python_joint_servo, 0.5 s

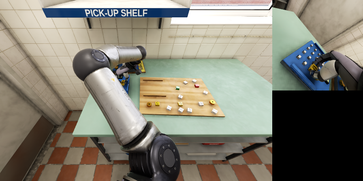R joints 126 15 -80 94 86 -92 -126, 347 -492 52, 0 0 -100, 93 37 0, 16, tips 12 25 104, 20 53 105, 6 53 105, -8 36 46. Torso joints 587. Base. Head -67 45. Camera 82 -77 463, 28 -65 -70, -92 -39 0
arm.servo_j([2.197, 0.256, -1.395, 1.647, 1.495, -1.603, -2.207])
arm.gripper.move(0.016)
arm.move_thumb(0.012, 0.025, 0.104)
arm.move_index(0.020, 0.053, 0.105)
arm.move_middle(0.006, 0.053, 0.105)
arm.move_ring(-0.008, 0.036, 0.046)
torso.move(0.587)
base.move(0.000, 0.000, 0.000)
head.move(-1.168, 0.778)

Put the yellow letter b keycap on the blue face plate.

arm.servo_j([2.190, 0.261, -1.381, 1.654, 1.502, -1.590, -2.218])
arm.gripper.move(0.001)
arm.move_thumb(0.013, 0.035, 0.101)
arm.move_index(0.019, 0.048, 0.104)
arm.move_middle(0.005, 0.047, 0.103)
